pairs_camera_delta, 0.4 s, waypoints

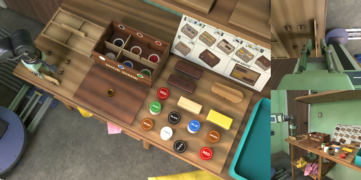R -374 -76 1254, 2 36 93, -46 83 -31, 26. Base. Camera 1236, -2 -36 -93

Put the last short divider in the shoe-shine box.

position x=+1 y=+17 z=+45 rotation rx=+0.5 ry=-0.3 rz=-0.4
